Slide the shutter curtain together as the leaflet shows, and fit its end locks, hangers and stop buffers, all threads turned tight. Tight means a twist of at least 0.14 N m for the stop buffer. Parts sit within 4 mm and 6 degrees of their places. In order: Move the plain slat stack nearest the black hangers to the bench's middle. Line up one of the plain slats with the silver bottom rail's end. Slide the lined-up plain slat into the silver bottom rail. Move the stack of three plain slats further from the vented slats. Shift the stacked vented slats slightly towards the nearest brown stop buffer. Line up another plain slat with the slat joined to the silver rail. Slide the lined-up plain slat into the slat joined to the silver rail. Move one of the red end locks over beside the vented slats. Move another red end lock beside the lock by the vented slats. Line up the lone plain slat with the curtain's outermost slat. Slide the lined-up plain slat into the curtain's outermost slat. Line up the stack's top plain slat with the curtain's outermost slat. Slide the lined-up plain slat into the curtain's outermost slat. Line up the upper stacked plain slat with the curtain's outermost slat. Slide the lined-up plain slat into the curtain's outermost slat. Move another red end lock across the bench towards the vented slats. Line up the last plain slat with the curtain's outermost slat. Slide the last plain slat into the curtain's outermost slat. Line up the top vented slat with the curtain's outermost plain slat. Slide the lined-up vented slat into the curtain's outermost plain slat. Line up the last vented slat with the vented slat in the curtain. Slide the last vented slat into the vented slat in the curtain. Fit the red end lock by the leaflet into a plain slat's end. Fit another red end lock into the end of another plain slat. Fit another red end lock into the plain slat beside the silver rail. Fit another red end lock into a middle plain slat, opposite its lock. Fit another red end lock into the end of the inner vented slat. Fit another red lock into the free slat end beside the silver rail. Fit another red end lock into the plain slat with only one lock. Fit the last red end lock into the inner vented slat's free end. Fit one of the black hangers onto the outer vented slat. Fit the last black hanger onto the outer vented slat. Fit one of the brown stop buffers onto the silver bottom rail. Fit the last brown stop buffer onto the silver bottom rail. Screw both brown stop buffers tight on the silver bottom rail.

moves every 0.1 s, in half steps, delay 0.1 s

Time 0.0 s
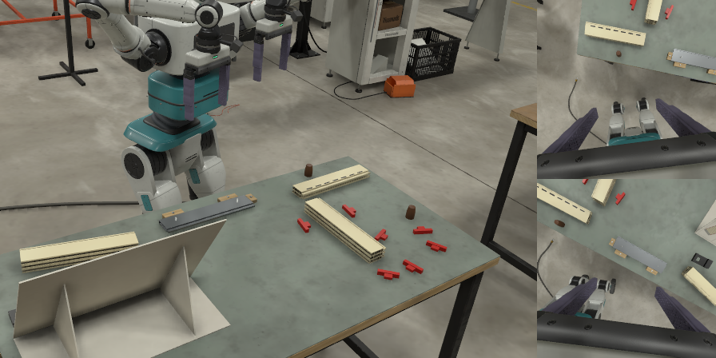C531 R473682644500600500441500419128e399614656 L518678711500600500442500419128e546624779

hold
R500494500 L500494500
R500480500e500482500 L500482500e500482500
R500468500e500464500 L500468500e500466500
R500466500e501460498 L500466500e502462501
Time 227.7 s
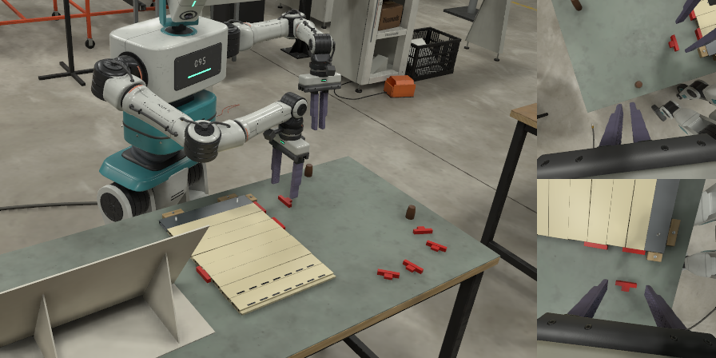C531 R532742643500600500443500582082e475681595 L560718705507599484409500458016e537660788

R501554498
R500546500
R499526502
R500508500
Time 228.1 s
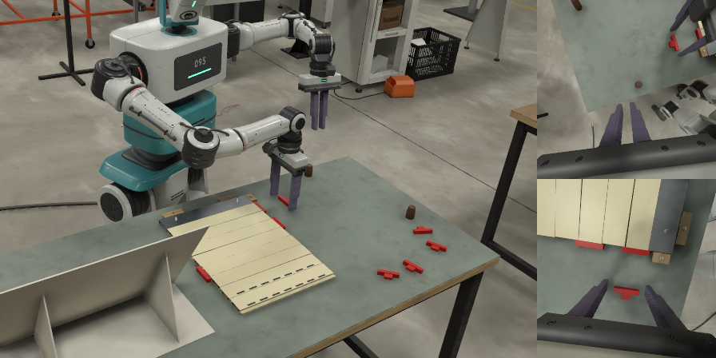C531 R532752643500600500443500582082e474685596 L560718705507599484409500458016e537660788

hold
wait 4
R500498500
hold
hold
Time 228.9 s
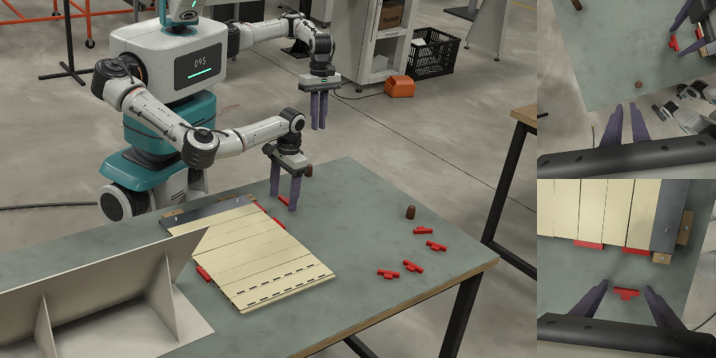C531 R532751643500600500443500582082e474685596 L560718705507599484409500458016e537660788

hold
R500500500500500500469
hold
hold
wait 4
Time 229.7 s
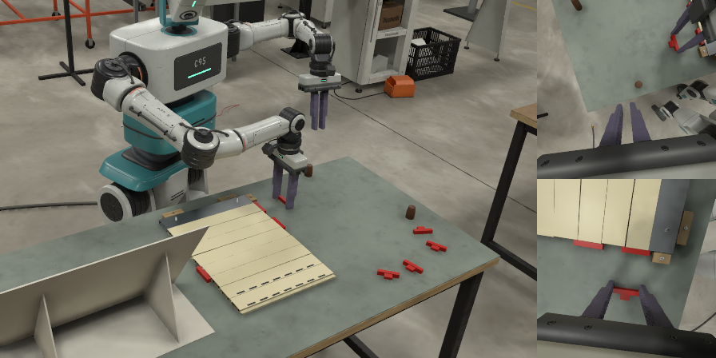C531 R532751643500600500443500582056e474685596 L560718705507599484409500458016e537660788

hold
R500486500500500500495
R500460500
R502436501
R499424502
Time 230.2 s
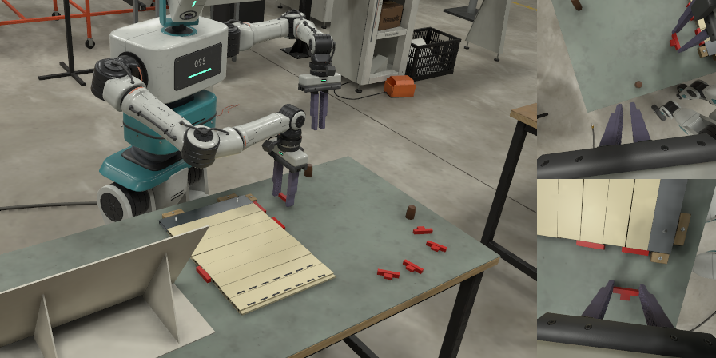C531 R532746643500600500443500582056e474681595 L560718705507599484409500458016e537660788

R499426502e510472502
R500442500
R500464500
R500484500
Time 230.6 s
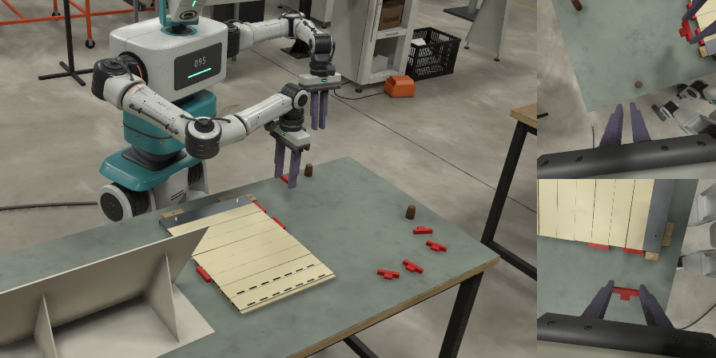C531 R532732643500600500443500582056e476677595 L560718705507599484409500458016e537660788

hold
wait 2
R500500500
B502500496
B509500484
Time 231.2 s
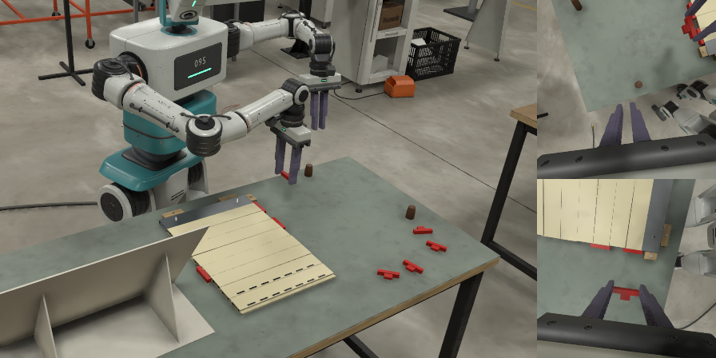C531 R532730643500600500443500582056e476676595 L560718705507599484409500458016e537660787

B518499467
R502502494 L502502494 B526499451
R500502494 B532498440
B535498435
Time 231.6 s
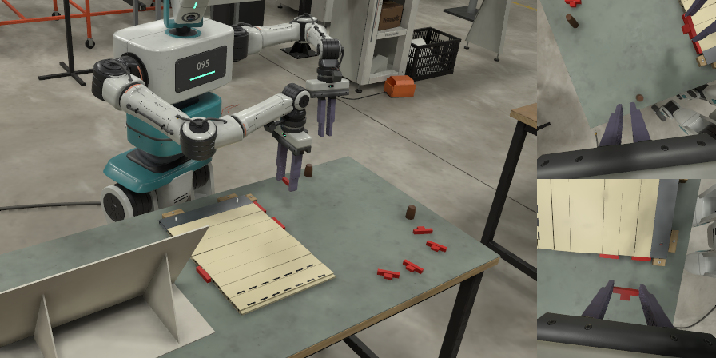C531 R533730627500600500453500588056e470676584 L567718685505598483405500468016e557660766

L499500498 B535498435
B532499441
B526499451
B518499466
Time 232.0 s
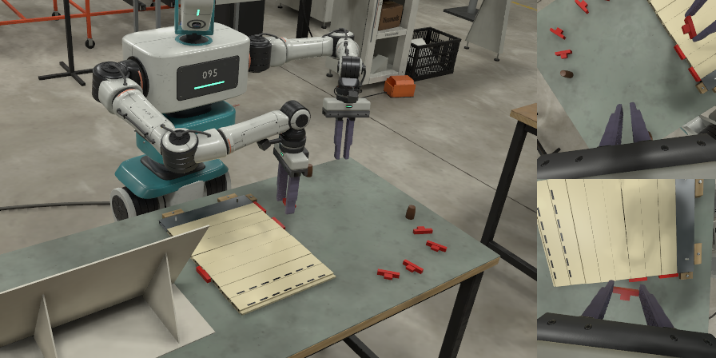C531 R531730603500600500469500595056e463676573 L574719654502599483401500485016e576660740

L500498504 B509499483
R500498504 L501498506
hold
L500500502
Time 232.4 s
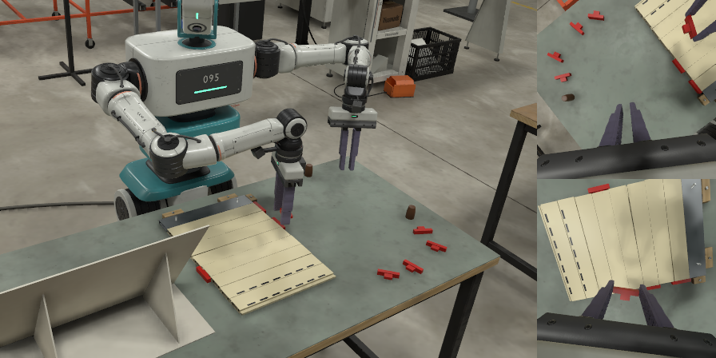C531 R528730594500600500475500597056e459676568 L575718643501599483400500491016e582660729

hold
hold
hold
R465504487500494500500e468486473
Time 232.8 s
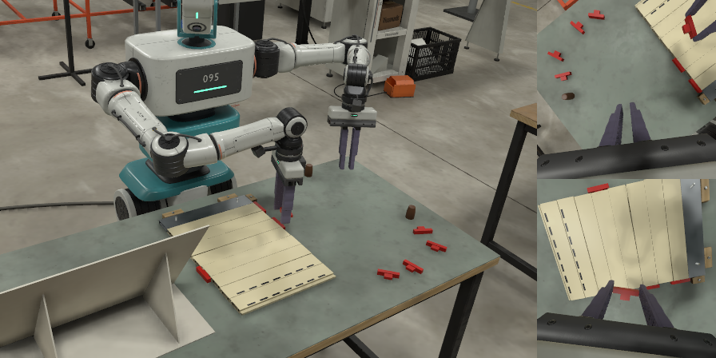C531 R529730594500600500475500597056e459676568 L575718643501599483400500491016e582660729

R428508472500490500500e434488453
R401508462500486500500
R387512459502484502500
R381514458502482502500
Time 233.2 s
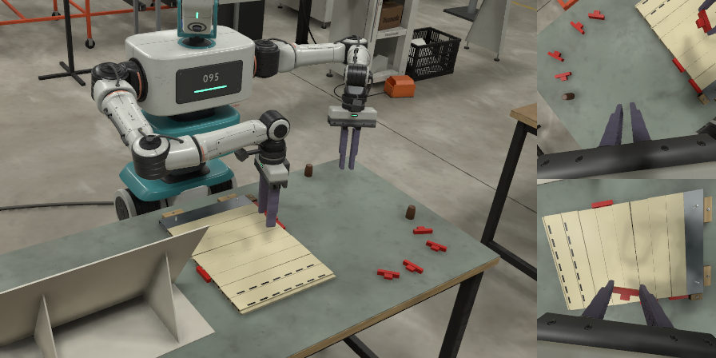C531 R512732588501600499467501594056e440675557 L575718643501599483400500491016e582660729

R379512456500482502500
R379512456500482504500
R379512456502482504500
R381514456502484502500
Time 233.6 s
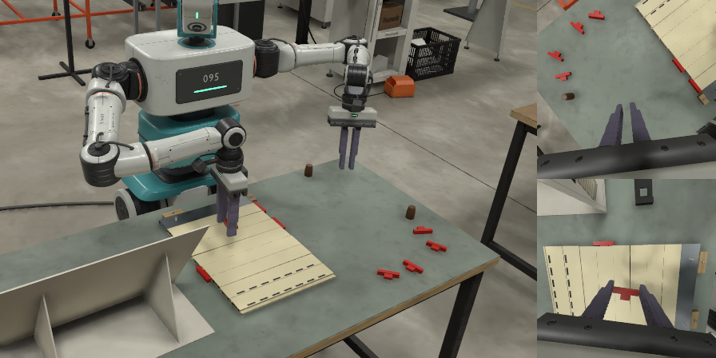C531 R487734578501600500455501589056e412676552 L575718643501599483400500491016e582660729

R387518459500484502500
R412532469500486502500
R441548479500492502500
R471552490500496502500
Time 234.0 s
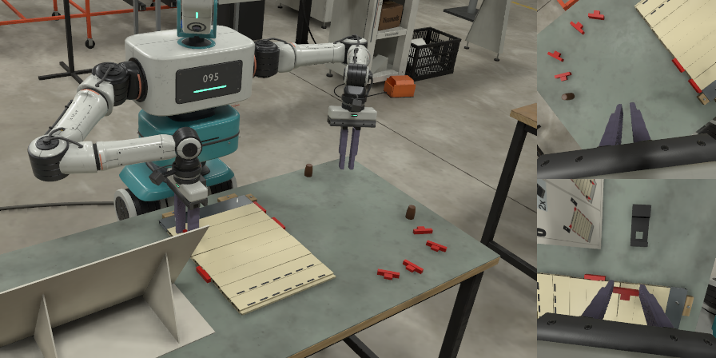C531 R465740571501600500445500584056e390676556 L575718643501599483400500491016e582660729

R490548495
R498542498
R500538500
R500522500
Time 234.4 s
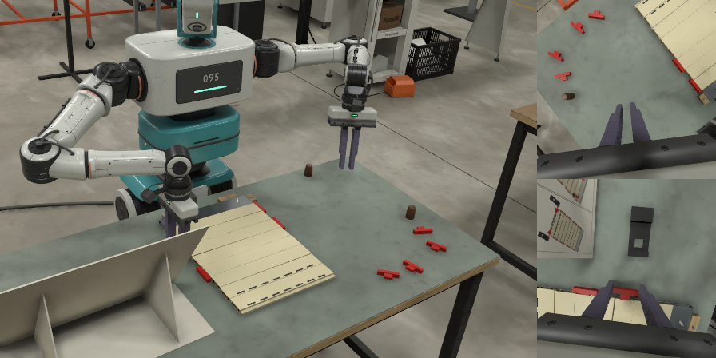C531 R463750570500600500444500583056e389680557 L575718643501599483400500491016e582660729

hold
hold
hold
R500502502
R504500504
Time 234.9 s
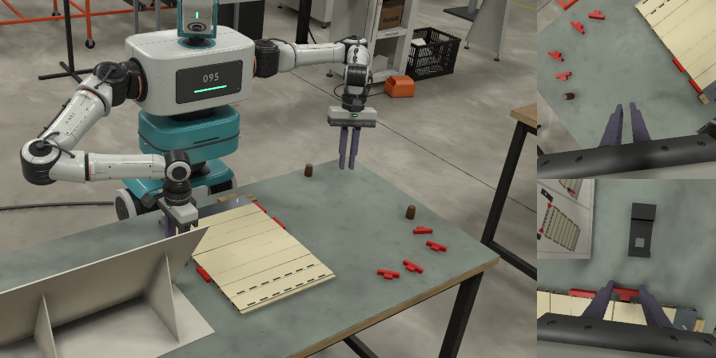C531 R463752570500600500444500583056e389680557 L575718643502599483400500491016e582660729

R509500507
R517502511
R519500514
R513500509
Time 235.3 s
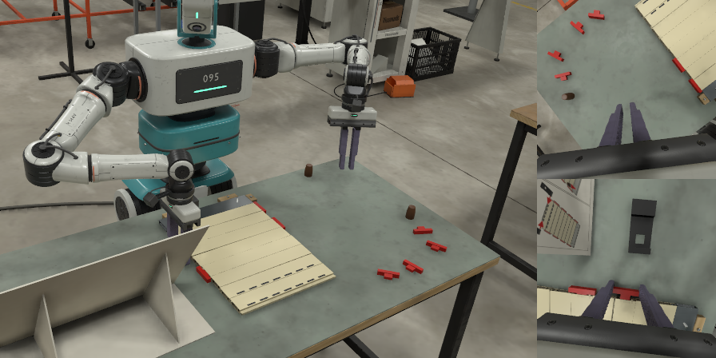C531 R465752572500600500444500583056e392681556 L575718643502599483400500491016e582660729

hold
hold
hold
R500500500500500500510 L531510484498498500540
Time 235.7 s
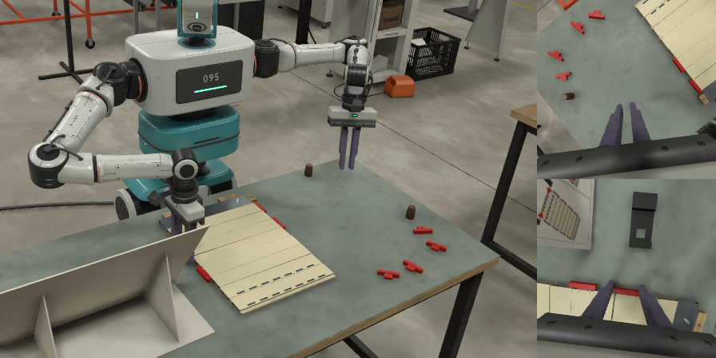C531 R466752572500600500444500583056e393681556 L575718643502599483400500491016e582660729

R500500500500500500509 L563520469496496500540
L586530457494496500540
L598532450492496499540
L604534448492494499540
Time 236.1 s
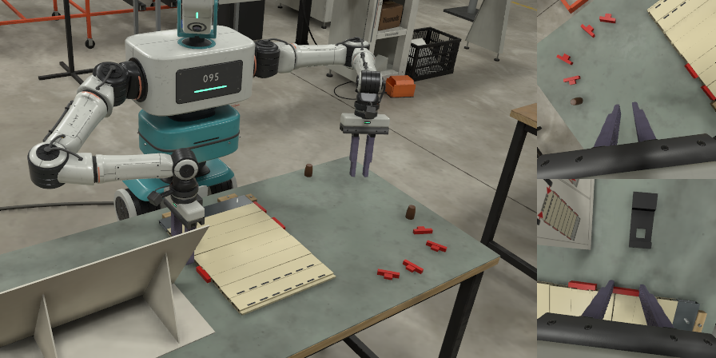C531 R466752572500600500444500583056e393681556 L587722637502598480401500489037e584661725

L607534446492494497525
R500490500 L607534446492494495500
R500474500 L607534446490494495500e513508443
R500444500 L605534446490494497500
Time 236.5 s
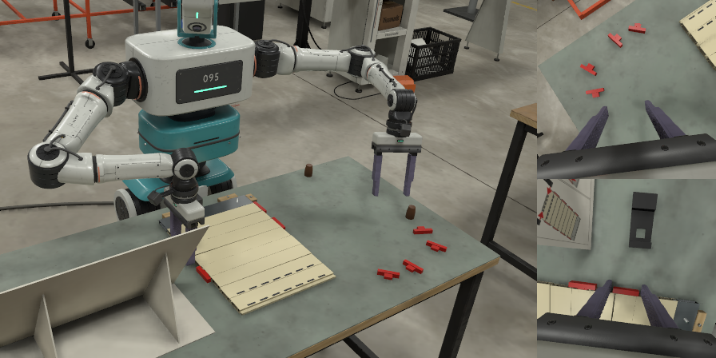C531 R466750572500600500444500583065e393680556 L612731624503597475401499485081e588664711

R500422500 L600532450492496497500
R500418498 L575534462494496496500
R500430500 L548532476
R500458502 L525520488496498496500
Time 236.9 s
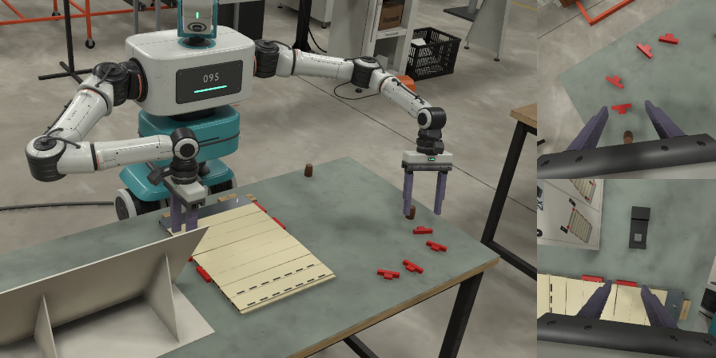C531 R466734572500600500444500583065e394674554 L631738615504595471402499482081e589668698

hold
R500500500 L502502500
hold
hold
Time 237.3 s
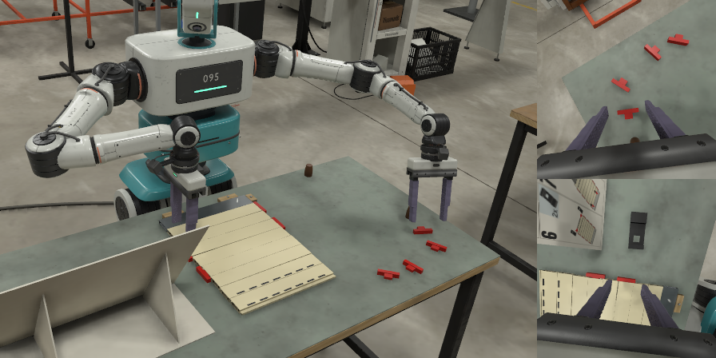C531 R466731572500600500444500583065e394673554 L633740614506595469402500482081e589668697

hold
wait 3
L498524498
L498548496
L500554498
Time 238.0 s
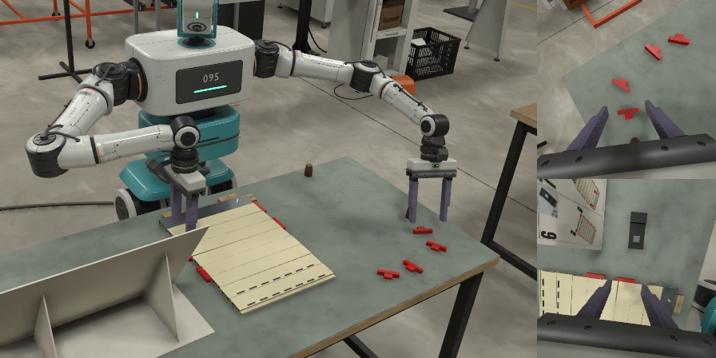C531 R466731572500600500444500583065e394673554 L633744614506595469402500482081e588670697

L500544500
L498526500
L500508498500500500500
hold
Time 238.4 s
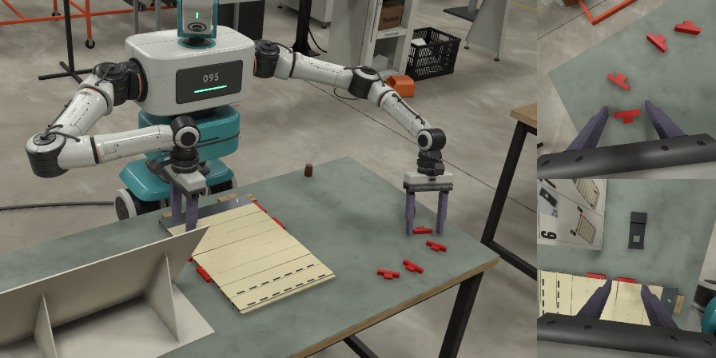C531 R466731572500600500444500583065e394673554 L633751613506595469402500482081e588673695

hold
L500500500500500500470
hold
hold
hold
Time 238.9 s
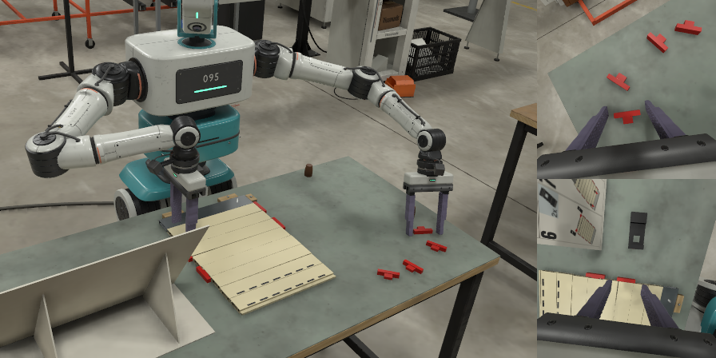C531 R466731572500600500444500583065e394673554 L633751613506595470402500481067e588673695

hold
hold
L500496500500500500494
L500474500
L500448500
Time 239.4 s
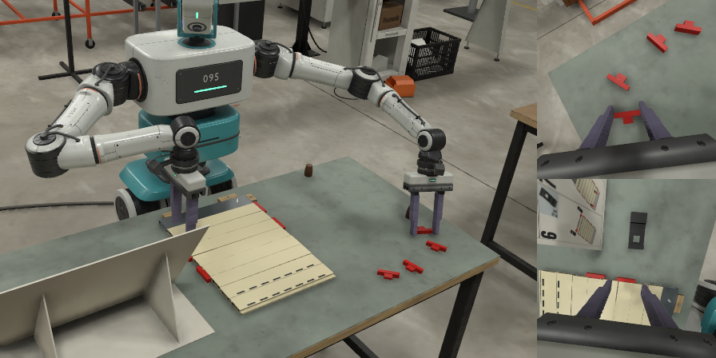C531 R466731572500600500444500583065e394673554 L633750613506595470402500482056e588672696

L500430500e506468504
L500424500
L500434500
L500452500
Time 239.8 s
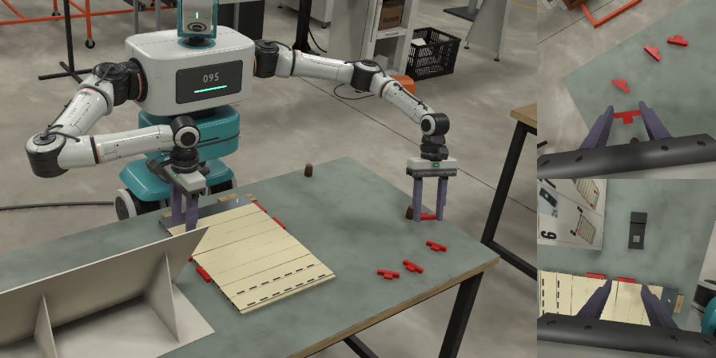C531 R466731572500600500444500583065e394673554 L633735613506595469402500481055e589666698

L500474500
hold
hold
hold
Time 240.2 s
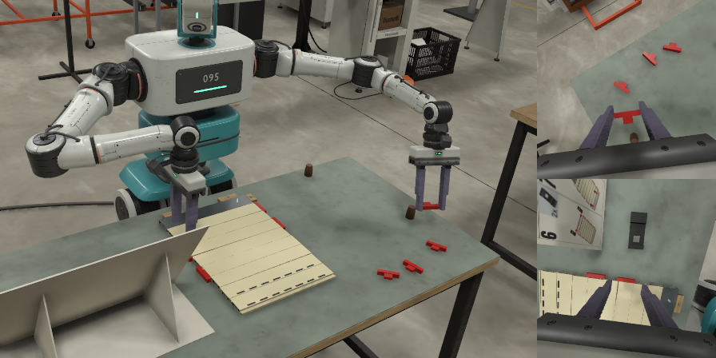C531 R466731572500600500444500583065e394673554 L633731613506595470402500482055e589665698

B499500498
B497500490
B495500478
R498500500 L498498498 B493500467
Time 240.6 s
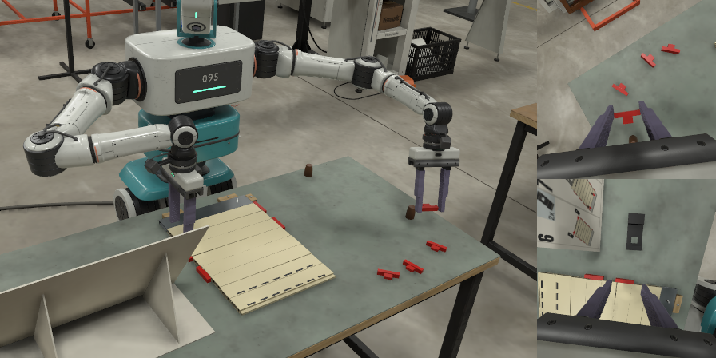C531 R463731573500600500447500585065e390673557 L630731609505595469401500485055e589665694

B490500457
R498500500 L498500498 B488501448
L498500500500502500500 B486501439
R498500500 L500500498 B484501433
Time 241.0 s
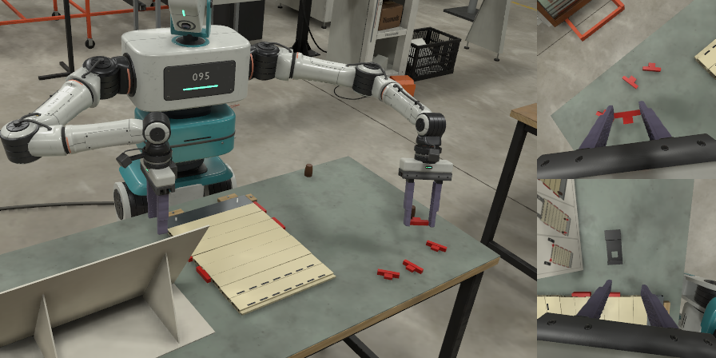C531 R447731576500600500458500591065e376673567 L618731590500595469400500498055e588665683

B483501428
B483501424
B483501422
L500500500 B482501422
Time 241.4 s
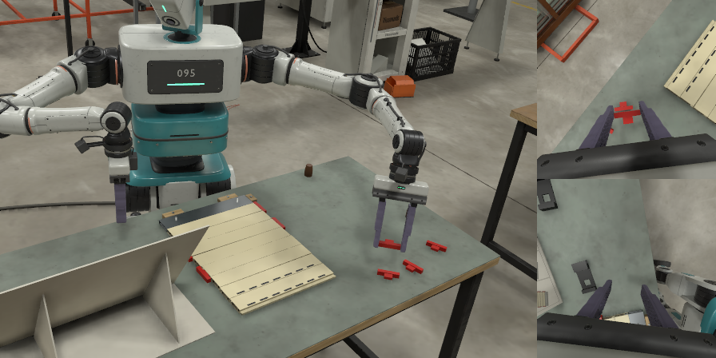C531 R419731589500600500483500598065e345673601 L587731558492595470403500524055e581665653

B482502424
B483502427
B485501432
B487500439
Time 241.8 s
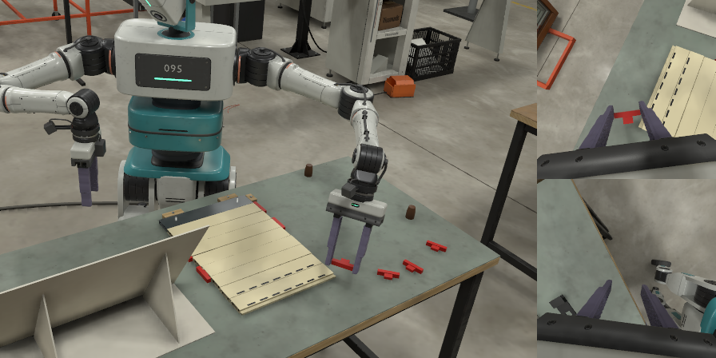C531 R398731605500600500505500600065e329673634 L555731538486595473411500545055e570665632

L500500500 B488500447
B490501455
B492501465
R502500499 L503500500 B494500476
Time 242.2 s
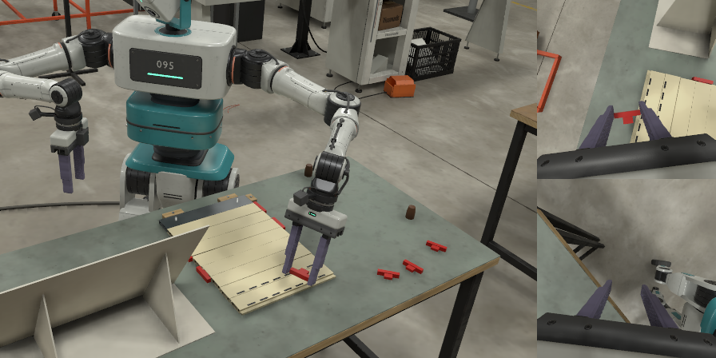C531 R386731618500600500519500598065e322673656 L533731530482595475418500557055e561665620

B497500487
R502500499 L504500502
hold
hold
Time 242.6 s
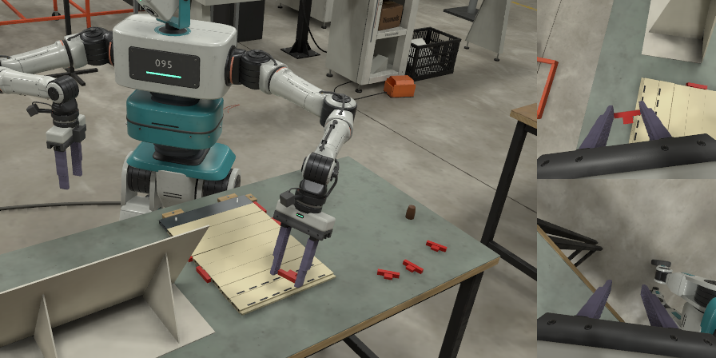C531 R385731620500600500521500598065e322673659 L530731529482595475419500559055e560665618

L499500501500498500500
hold
L500500500
hold
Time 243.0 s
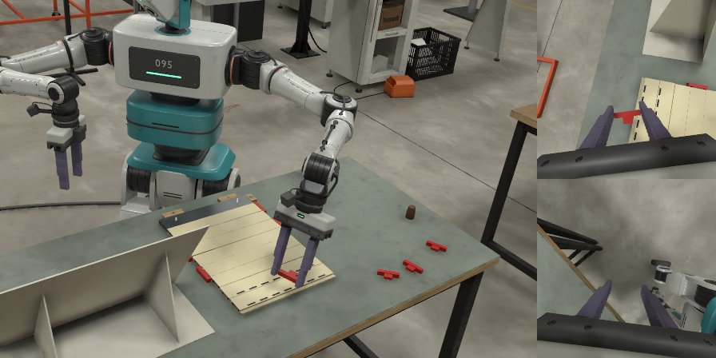C531 R385731620500600500521500598065e322673659 L530731529482595475419500558055e560665619

hold
L464506502500508500500
L426512504500518500500
L396516504499526499500
L382516506500528500500
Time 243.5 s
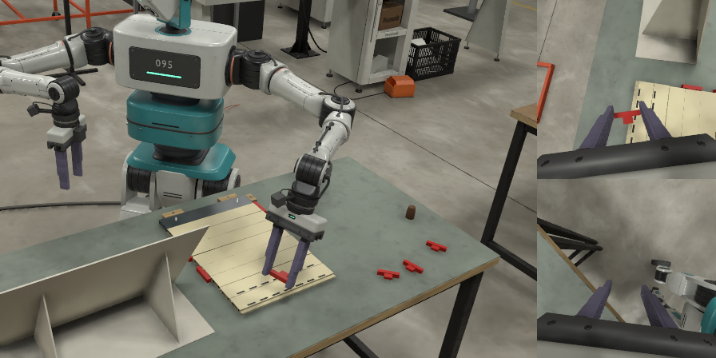C531 R385731620500600500521500598065e322673659 L519732529480595477424500565055e556667615

L378518507500530500500e454508466
L383522507500530500500e448504463
L408536504500522500500
R500498500 L439548503500514503500
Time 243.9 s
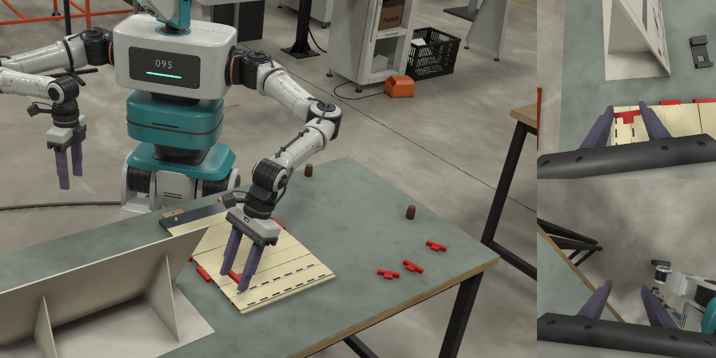C531 R385731620500600500521500598065e322674659 L494737531476595482440500580055e546669608

L470552502500508503500
L490546501
L497542500
L500536500
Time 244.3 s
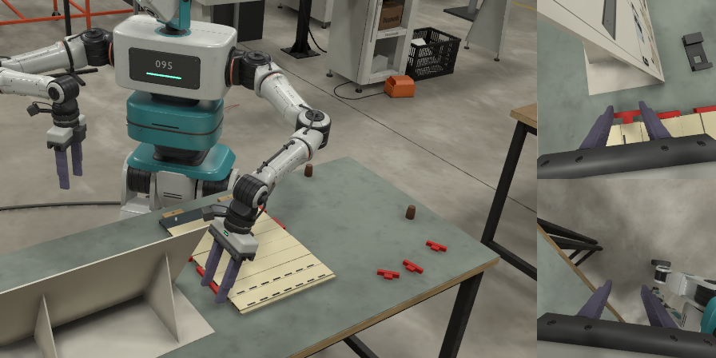C531 R385730620500600500521500598065e322673659 L488747531474595483444499583055e543673607

L500522500
hold
L500504500
hold
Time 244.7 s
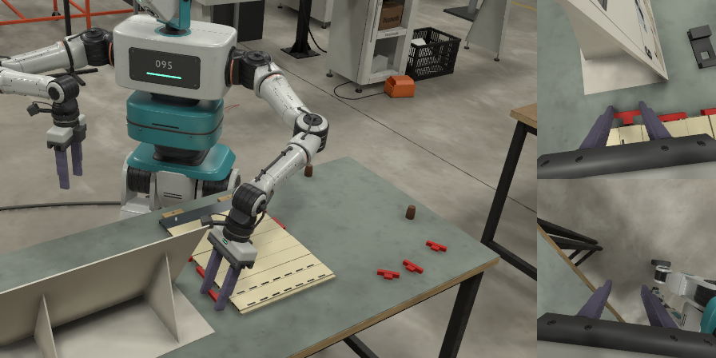C531 R385731620500600500521500598065e322673659 L488751531474595483444500583055e542675607

hold
L501502501
L504502502
L507500505
L512502508
L518500511
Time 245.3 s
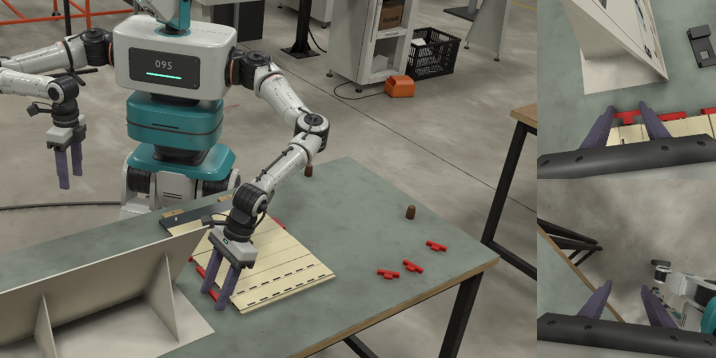C531 R385731620500600500521500598065e322674659 L488751531474595483444500583055e544675608

L522500515
L515500511
hold
hold
